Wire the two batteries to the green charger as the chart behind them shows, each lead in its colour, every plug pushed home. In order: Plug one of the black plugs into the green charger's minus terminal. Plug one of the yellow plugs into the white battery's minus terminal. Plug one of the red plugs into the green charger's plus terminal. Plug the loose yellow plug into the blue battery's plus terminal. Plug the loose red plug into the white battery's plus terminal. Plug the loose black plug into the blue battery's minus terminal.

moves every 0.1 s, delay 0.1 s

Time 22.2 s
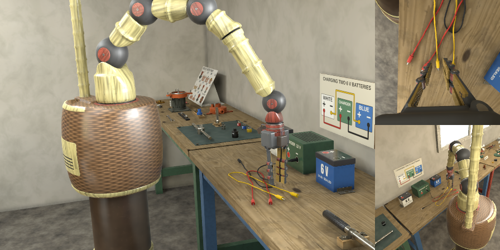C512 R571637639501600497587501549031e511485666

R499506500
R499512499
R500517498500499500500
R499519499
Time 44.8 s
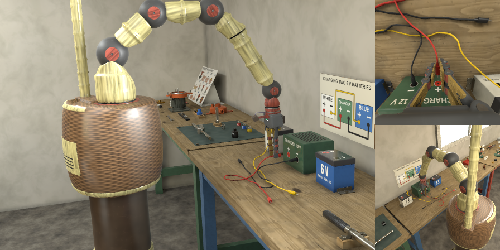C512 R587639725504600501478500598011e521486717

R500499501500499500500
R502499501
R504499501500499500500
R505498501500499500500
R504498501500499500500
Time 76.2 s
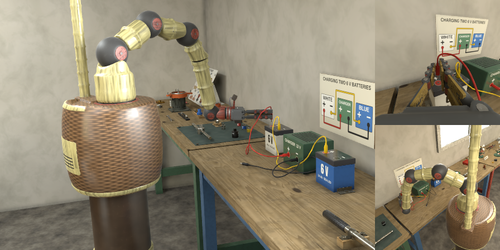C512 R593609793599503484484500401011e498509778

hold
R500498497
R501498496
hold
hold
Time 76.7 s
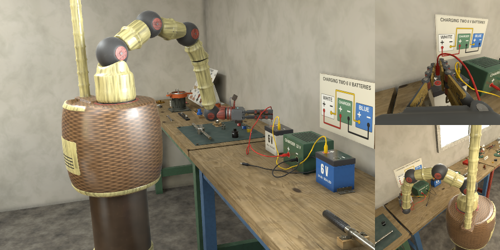C512 R593609792599503484484500401011e498509777

hold
R500499499
R500501499499500500500
R500502499498500500500
R500502499
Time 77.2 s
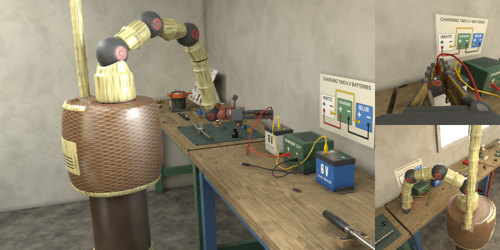C512 R593610792599503484484499401011e498510777

R500502500499500500500
R500503499
R499503499499500500500
R499503498
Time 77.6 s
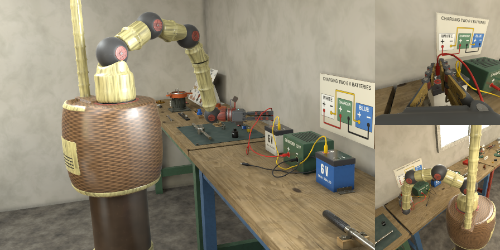C512 R594611793599503484484497401011e498512778

R500503499
R500503499
R500503498
R499504498
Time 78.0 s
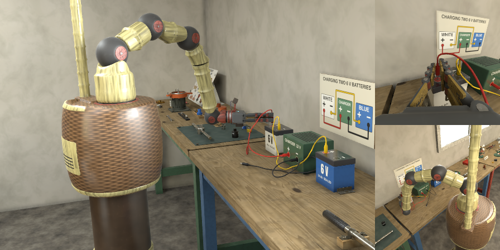C512 R594614793599503484484496401011e498514778

R499504498
R499504498
R499504498500500501500
R499505499
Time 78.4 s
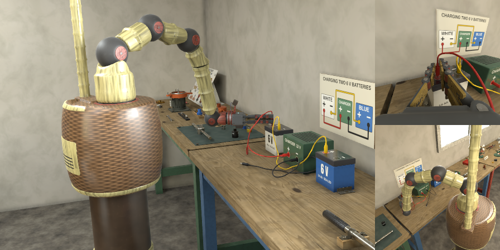C512 R594616793599502484484497401011e498516778

R499505499500500502500
R499505498
R498507498501499503500
R498508498
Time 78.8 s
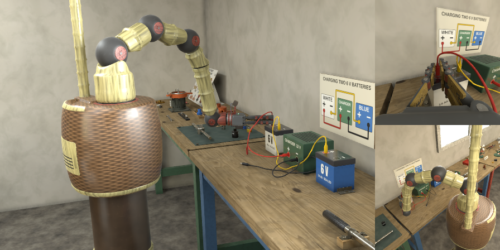C512 R594616793599503483484496401011e498517778

R498509498500500503500
R497511498
R497511498500500504500
R497510498
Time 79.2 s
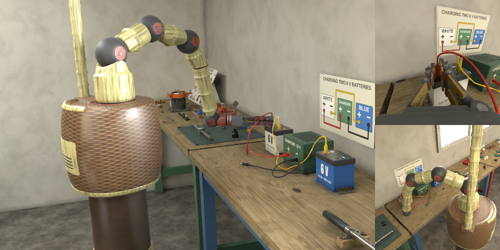C512 R594618793599503483483497401011e499518778

R497512498
R497513498501499504500
R497514498501499505500
R496514498
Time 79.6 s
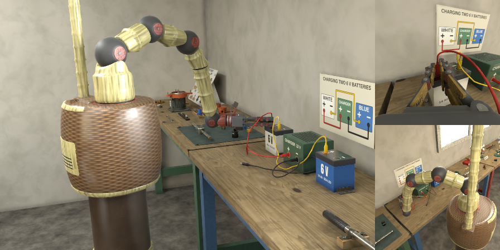C512 R593619793599504483483497401012e499519778

R500499499500500500500
hold
hold
hold
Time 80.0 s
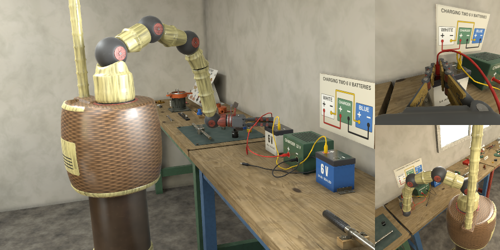C512 R594619793598504483483497401011e498519778

hold
hold
R500497499
R500496499
hold
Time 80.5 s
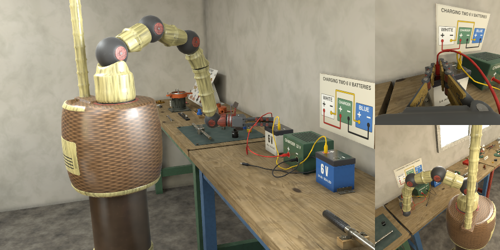C512 R594619793598504483483497401011e498518778

hold
hold
R500496499500500499520
hold
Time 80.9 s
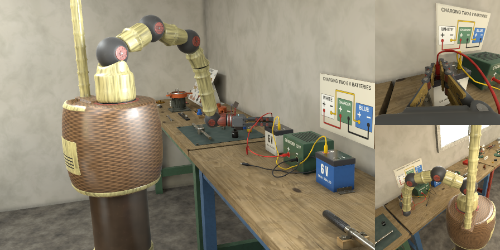C512 R594619793598505483483497401011e498517778

hold
hold
hold
hold
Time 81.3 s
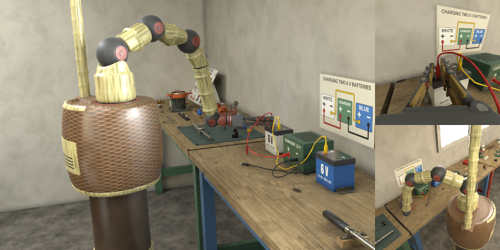C512 R594618793598504483483497401022e498517778

hold
hold
R497498499
R494497499
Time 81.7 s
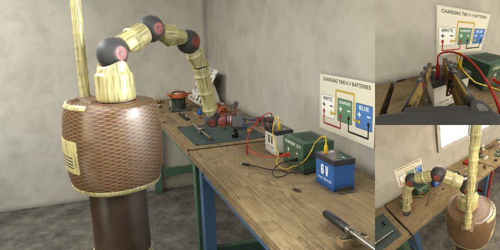C512 R594618793598504483483497401031e498517778

R487496500
R480494502500501501500
R475489503500502503500
R473483503500504505500
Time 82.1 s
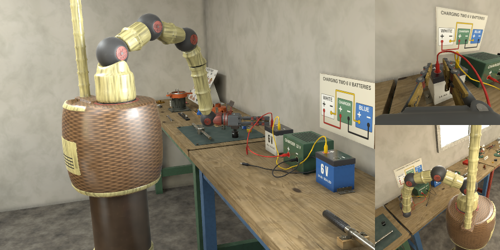C512 R587617794598505483483497402031e496515780

R474477502499507507500
R478470500498510510500
R484465498499512512500
R488462496500512514500
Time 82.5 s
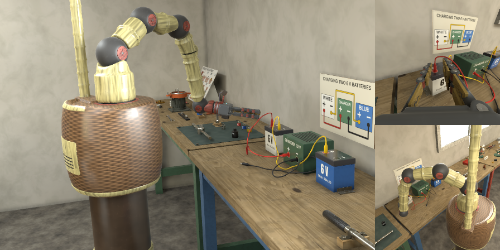C512 R577607795595517472473492404031e488500784

R490462492500511515500
R490461489501511515500
R491463484502511515500
R492465480502510515500
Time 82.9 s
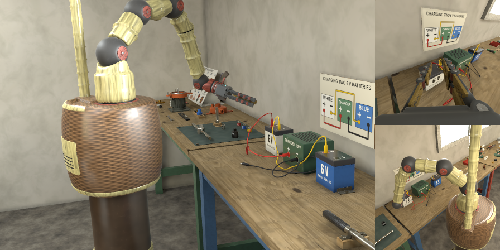C512 R572591792583536458461486409031e483477781

R492469475503510515500
R493473470504510515500
R492478466505509515500
R492483462506508515500
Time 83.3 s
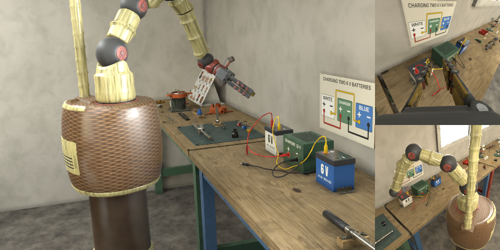C512 R568579779565558450452481415031e480454767

R492489459506508515500
R492494458507508515500
R492500457508508515500
R492504457509508514500
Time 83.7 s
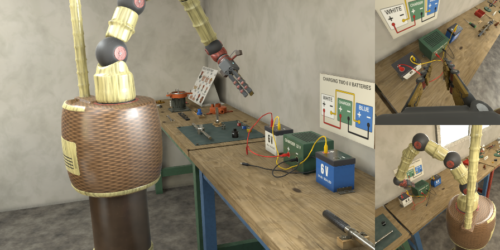C512 R565576764547573451448479418031e481446756

R492511458510507514500
R492518461511507513500
R493525465511507512500
R493532469512506511500
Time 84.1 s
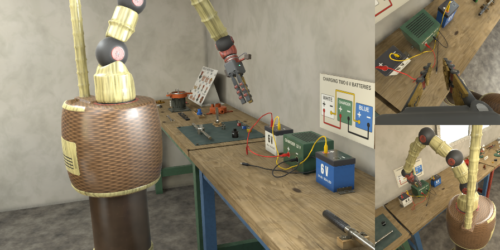C512 R561583747527588460443481420031e485441743

R494538475513506510500
R495543481513506509500
R496547487513506508500
R497548492513506507500
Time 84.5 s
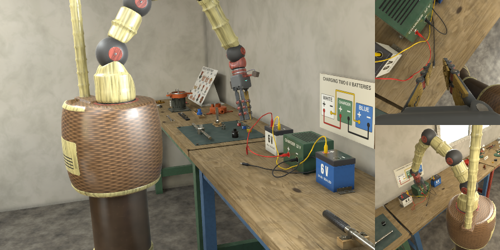C512 R559601737510597476439487422031e496446734

R497549495512506506500
R498549497512506504500
R498546499511506503500
R498541500509505502500
